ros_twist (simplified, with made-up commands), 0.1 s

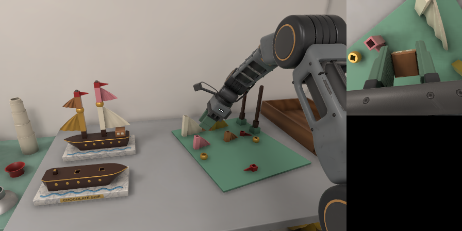R 619 64 864, 14 53 -84, 97 -25 0, 34. Base. Camera -105 317 1240, 89 -17 -41, -19 -98 0

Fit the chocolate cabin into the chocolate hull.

twist: {linear: {x: -0.092, y: 0.230, z: 0.124}, angular: {x: 0.00, y: 0.03, z: 0.10}}
gripper: {position: 0.031}
cmd_vel: {linear: {x: 0.000, y: 0.000}, angular: {z: 0.00}}
